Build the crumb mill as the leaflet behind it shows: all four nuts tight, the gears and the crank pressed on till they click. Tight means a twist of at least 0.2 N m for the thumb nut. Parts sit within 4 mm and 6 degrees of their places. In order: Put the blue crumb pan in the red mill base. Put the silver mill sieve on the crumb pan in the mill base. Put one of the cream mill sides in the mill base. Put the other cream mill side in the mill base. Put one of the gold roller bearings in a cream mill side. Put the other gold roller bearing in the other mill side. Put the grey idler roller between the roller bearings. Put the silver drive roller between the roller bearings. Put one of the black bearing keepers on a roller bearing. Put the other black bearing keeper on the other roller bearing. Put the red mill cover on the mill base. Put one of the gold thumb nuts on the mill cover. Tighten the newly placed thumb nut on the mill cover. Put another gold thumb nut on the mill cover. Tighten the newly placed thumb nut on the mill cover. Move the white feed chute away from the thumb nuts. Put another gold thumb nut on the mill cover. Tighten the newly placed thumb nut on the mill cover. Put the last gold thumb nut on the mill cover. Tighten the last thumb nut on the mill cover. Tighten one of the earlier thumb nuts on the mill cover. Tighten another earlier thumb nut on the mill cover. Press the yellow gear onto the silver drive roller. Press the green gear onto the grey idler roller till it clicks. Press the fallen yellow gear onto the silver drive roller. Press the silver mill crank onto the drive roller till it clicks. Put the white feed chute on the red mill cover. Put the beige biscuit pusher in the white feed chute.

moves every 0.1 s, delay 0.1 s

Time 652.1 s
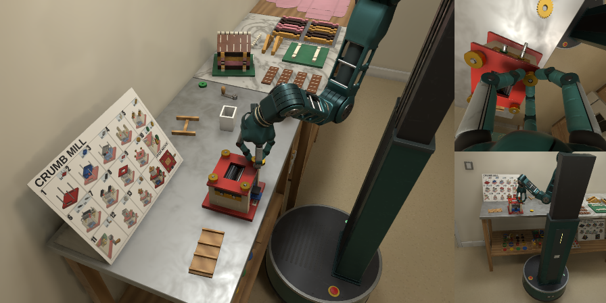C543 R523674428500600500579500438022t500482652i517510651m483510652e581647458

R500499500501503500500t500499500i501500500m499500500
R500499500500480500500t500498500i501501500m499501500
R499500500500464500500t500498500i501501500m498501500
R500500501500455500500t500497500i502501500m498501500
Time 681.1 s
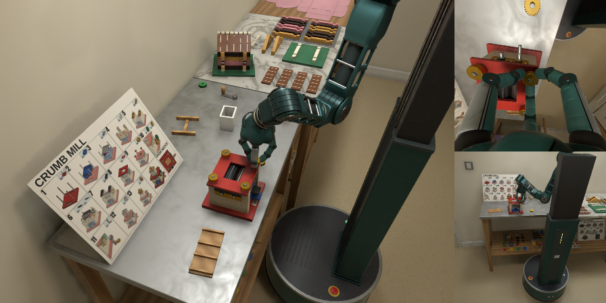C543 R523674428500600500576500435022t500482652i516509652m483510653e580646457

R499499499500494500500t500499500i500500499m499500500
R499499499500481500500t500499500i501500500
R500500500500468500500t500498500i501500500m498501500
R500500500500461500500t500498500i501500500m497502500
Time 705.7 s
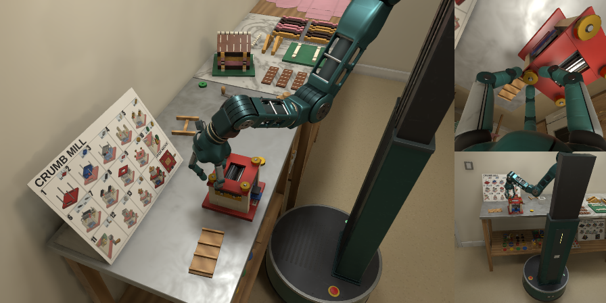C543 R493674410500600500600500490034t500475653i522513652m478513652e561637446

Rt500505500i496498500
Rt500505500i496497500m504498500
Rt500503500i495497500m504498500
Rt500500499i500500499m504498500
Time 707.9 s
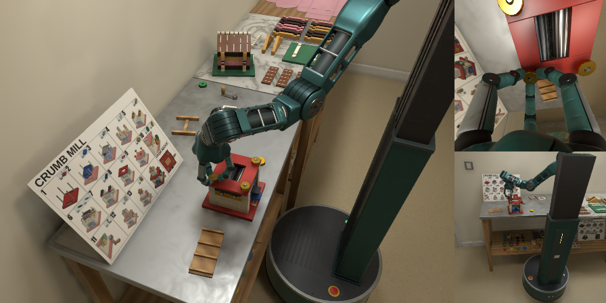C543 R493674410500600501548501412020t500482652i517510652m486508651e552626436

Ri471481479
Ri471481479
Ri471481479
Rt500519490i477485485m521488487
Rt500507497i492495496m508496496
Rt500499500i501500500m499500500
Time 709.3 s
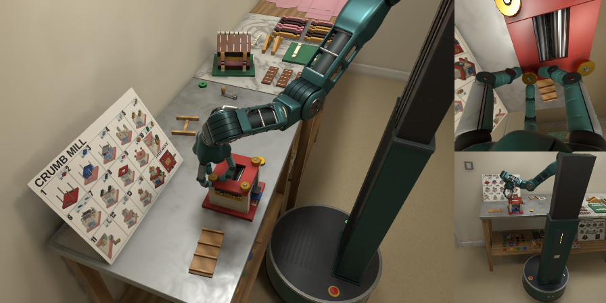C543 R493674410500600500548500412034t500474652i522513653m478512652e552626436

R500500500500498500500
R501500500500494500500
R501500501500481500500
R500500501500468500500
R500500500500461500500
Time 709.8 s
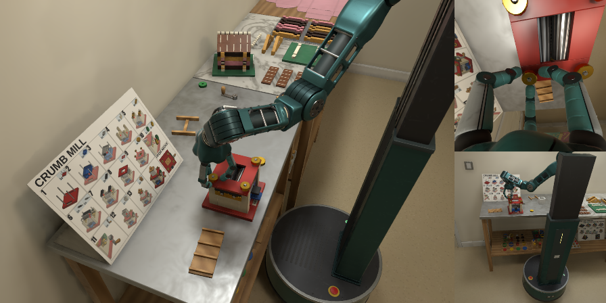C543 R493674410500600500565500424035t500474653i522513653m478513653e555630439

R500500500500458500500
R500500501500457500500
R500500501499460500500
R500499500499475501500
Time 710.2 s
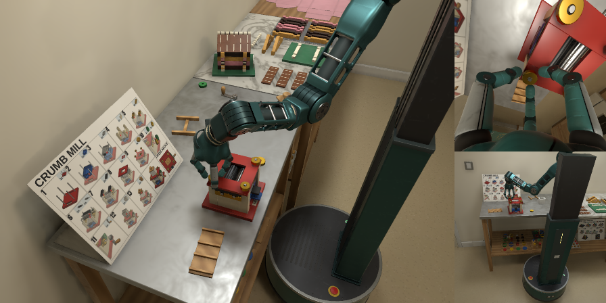C543 R493674410501600500599500483035t500474653i522513653m478513653e560636445

R500499500
R500500500500499500500
Rt500503500i497498500m503498500
Rt500505500i495497500m505497500
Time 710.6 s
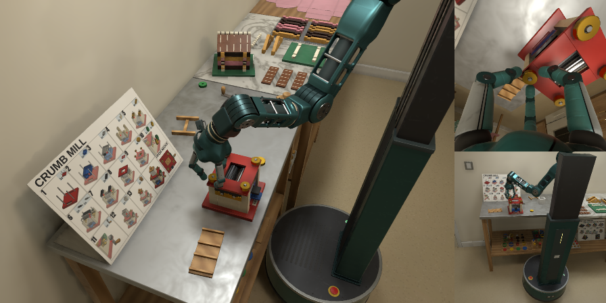C543 R493674410500600500600500491035t500475653i522513653m478513653e561637446

Rt500505500i495497500
Rt500505500i495497500m505497500
Rt500501500i499499500m505497500
Ri499500499m505497499
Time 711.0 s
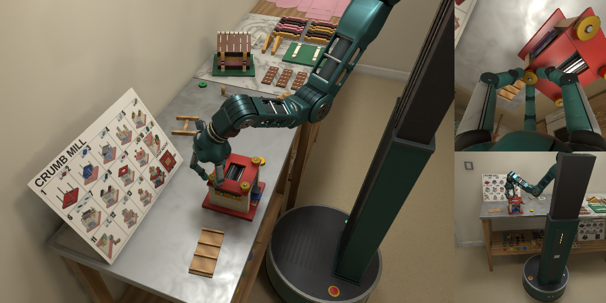C543 R493674410500600500600500491024t500479653i518510654m483510653e561637446

Rt500510495i487492493m511493493
Rt500518492i478487487m519489488
R500500501500502500500t500519491i476486486m521488487
R500500501500510500500
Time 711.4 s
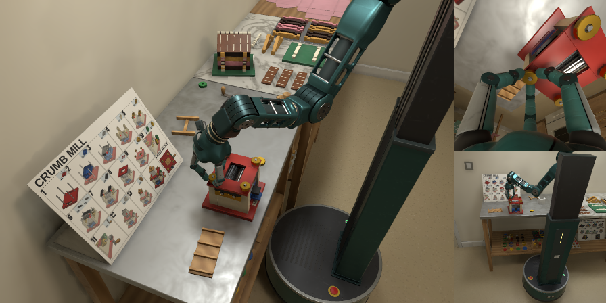C543 R493674410500600500599500488021t500480652i516509652m485508652e561637446

R500500501500519500500t500520490i476486485m521488486
R500500501500525500500t500522489i474484483m524486484
R501500501500528500500t500524487i471483480m526485481
R501499500500528500500t500525486i470482479m528484480
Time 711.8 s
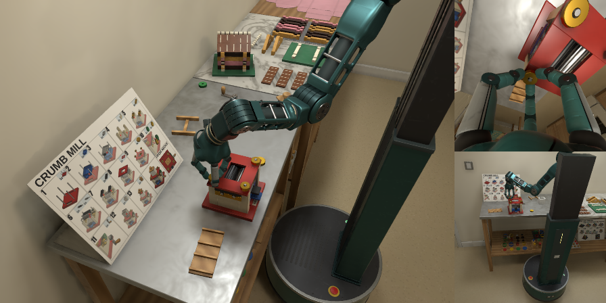C543 R493674410500600500590500457020t500481652i516509652m485508652e559634443

R500499500500528500500i471483479
R500500500500529500500
R500499500501529500500
R501499502501527499500
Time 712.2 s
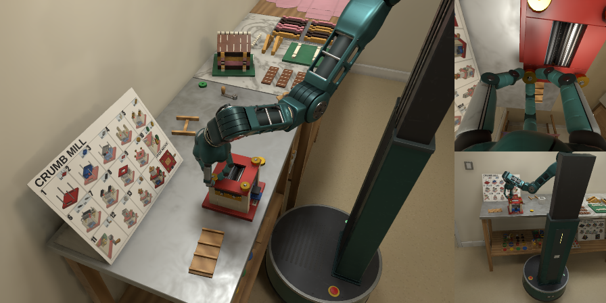C543 R493674410499600500565501424020t500480652i516510652m487508651e555629438

R502500502500522499500i470482479m525485481
R501500502500513500500i471482479m526484481
R501499501500505500500i472482479m527484480
Ri472482479m528483480
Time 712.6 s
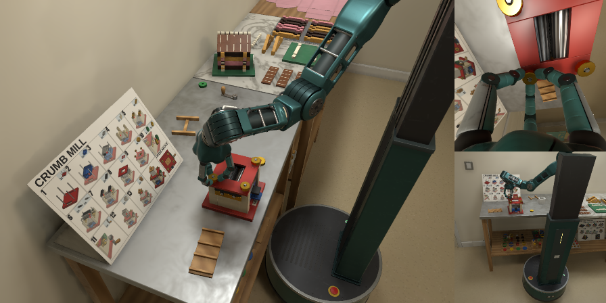C543 R493674410499600500548500413020t500481652i516509652m485508652e552627436

Ri472482480m528483480
Ri472482480m527483480
Ri472482480m527483480
Rt500519490i478486486m521487486
Rt500507497i492495496m508495496
Rt500499500i501500500m500500501
Rt500499500m499500500
Rt500498500i501501500m499500500
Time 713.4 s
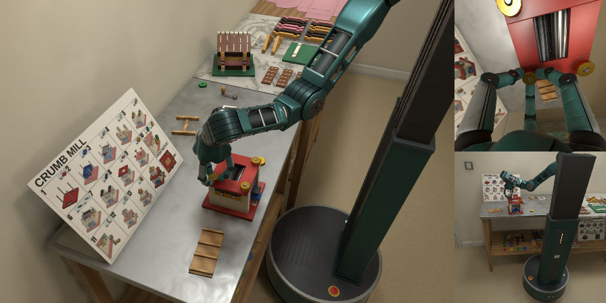C543 R493674410500600500548500412024t500479653i517510653m483510653e552627436

Rt500498500i502501500m499501499
Rt500497500i503502500m498501499
Rm498501499
Rt500499500
R500500500i502501500m498501500
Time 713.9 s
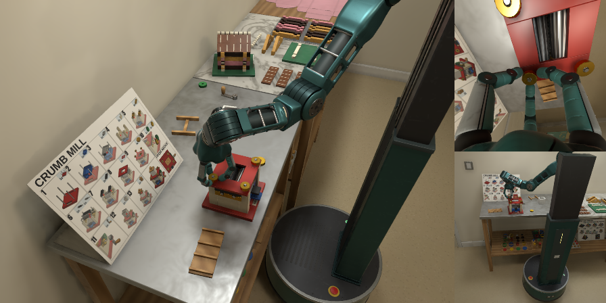C543 R493674411500600500548500412031t500475653i520512653m480511652e552627436

hold
Rm498501501
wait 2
R500491500
R500483502t500498500i501501500m498501500
R501481510
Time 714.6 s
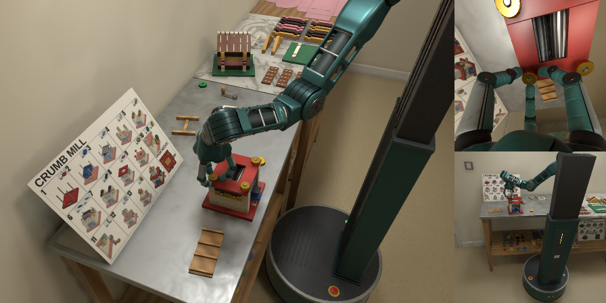C543 R493671411500600500548500412033t500475653i521512653m479512653e552626436

R503485521501499499500
R505491530500497499500
R507495534499495499500
R510498532499495499500
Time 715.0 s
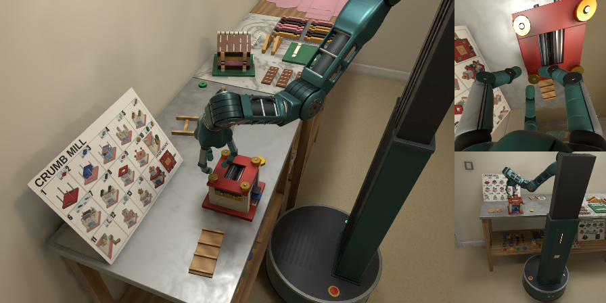C543 R495666420500600500550500414036t500474653i522513653m477513653e554632443

R512499527499496500500
R511501522500497500500
R510502517501498500500
R508503513
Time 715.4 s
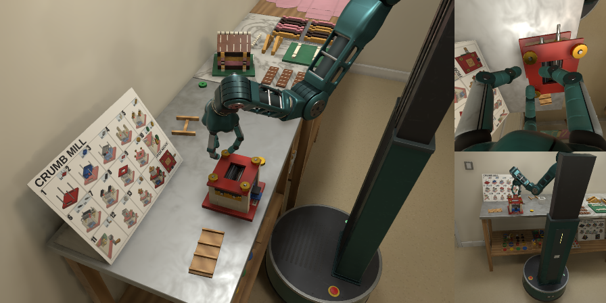C543 R499666432501600499555499417036t500474653i522513653m477513653e559637450

R507503510501501500500
hold
R501501501501500500500
hold
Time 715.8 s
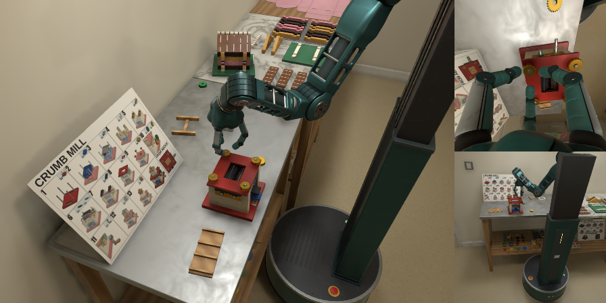C543 R502667435500600500555500416036t500474653i522513653m477513653e561639451

hold
hold
R500505500
R500511500
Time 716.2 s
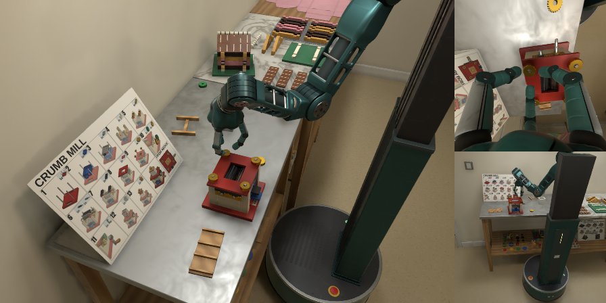C543 R501667435500600500555500417036t500474653i522513653m477513653e562639451

R500513500
R500512500
R500511500
R500508500
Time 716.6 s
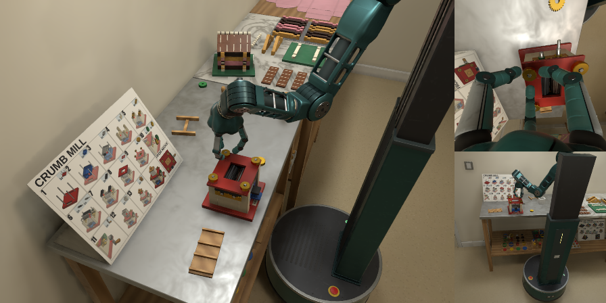C543 R501673435500600500555500417036t500474653i522513653m477513653e563640452

R500504500
hold
hold
R500500500500502501500
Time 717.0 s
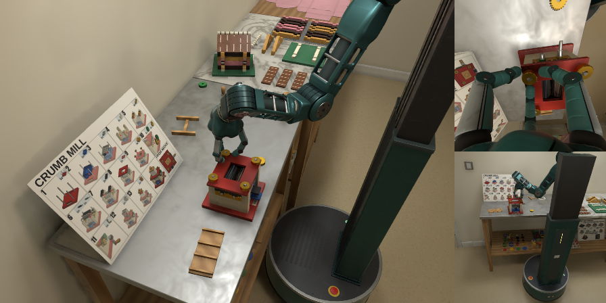C543 R501674435500600500555500417036t500474653i522513653m477513653e563640452

R500500500500504501500
hold
hold
R500499500500498500500t500501500m501499500
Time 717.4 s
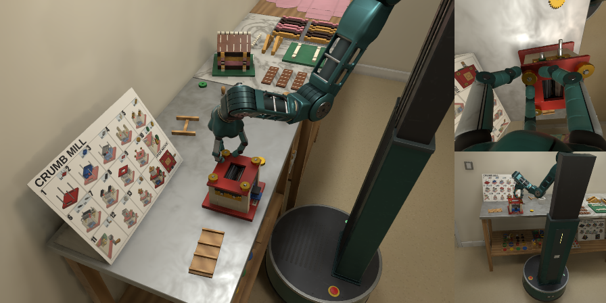C543 R501674435500600500552500415036t500474653i522513653m477513653e563640452

R500499500500494499500
R500500500500481499500
R500500500500468500500
R500500501500461500500
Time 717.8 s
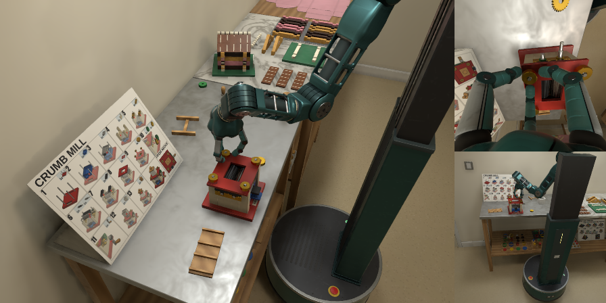C543 R501674435501600500568500427035t500474653i522513653m478513653e566642454

R500500501500458500500
R500500501499457500500
R500500500499460501500
R500500501500475501500
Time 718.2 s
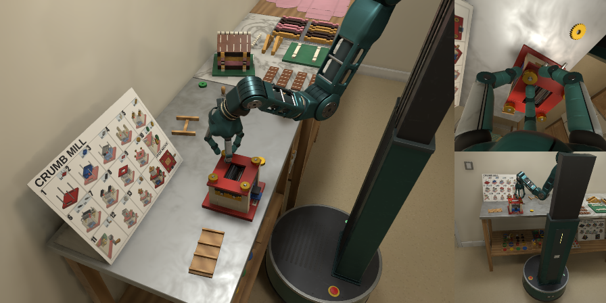C543 R501674435501600500598499481035t500474653i522513653m478513653e572645460

hold
R500500500
Rt500503500i497498500m503498500
Rt500506500i495497500m505497500
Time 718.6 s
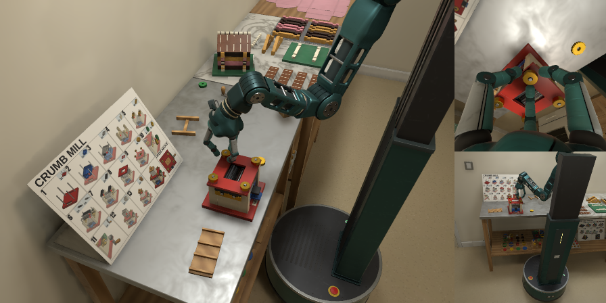C543 R501674435500600500600500496034t500475653i522513653m479512653e572645461

hold
Rt500506500i495497500m505497500
Rt500501500i499499500m505497500
Rm505497499
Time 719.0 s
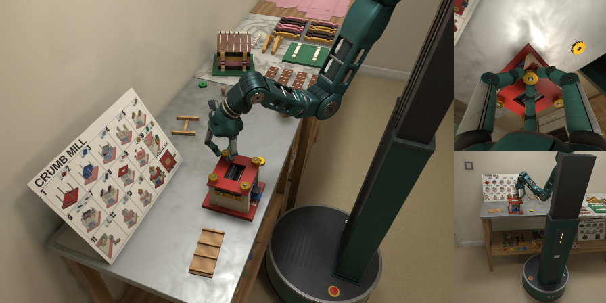C543 R501674435500600500600500495024t500480653i518511653m483510653e572645461

Rt500507497i492495496m507496496
Rt500517493i481489490m516491490
R500500500500501500500t500521490i476486485m521488486
R500500500500509500500t500519490i477486486
R501500500500519500500t500520490i476486485m522487486
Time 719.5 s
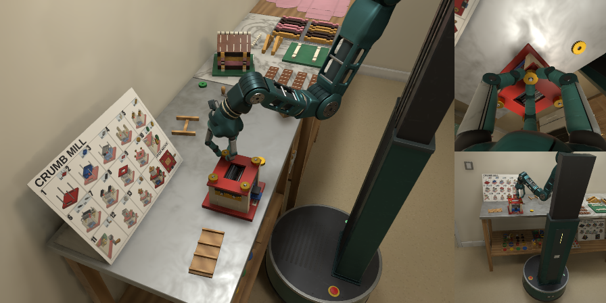C543 R501674435500600500599500490020t500482653i517510652m485508652e572645460

R501500500500525500500t500518491i478487487m520488487
R501499500500528500500t500520489i475485484m523487484
R501499500500529500500t500523488i472484482m526485482
R501500500500529500500t500525486i470482479m528484480
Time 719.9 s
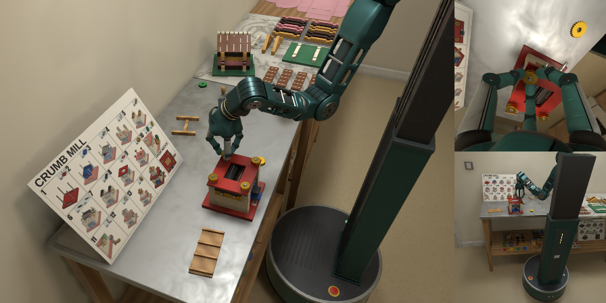C543 R501674435500600500588500453020t500481653i517510652m486508651e569643457

R501500501500529500500
R502500502500529499500i469481478m524486482
R502500502500527499500i469481478m524486483
R502500501500522500500
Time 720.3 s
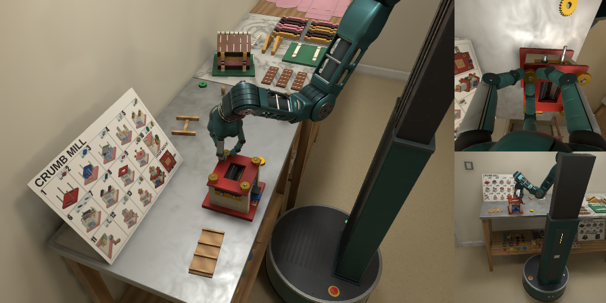C543 R501674435500600500562500421020t500481653i517510653m486508651e565641453

R501500500501513500500
R502500501501505499500i471482479
Rt500527485i471481479m524486483
Ri471481479
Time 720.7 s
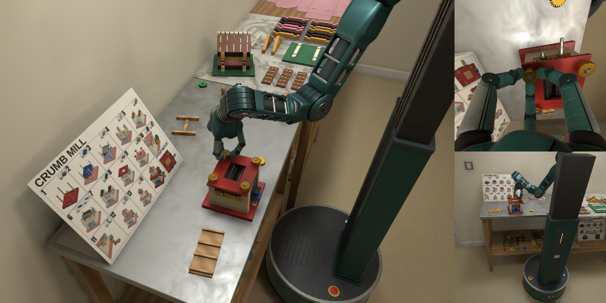C543 R501674434499600500553501415019t500480653i517510652m488507651e563640452

Ri471481479
Ri471480478
Rt500521489i477485485m518489488
Rt500507497i492494496m507496497
Rt500499500i501500500m499500500
Rt500499500
Rt500499500i502501500m499501500
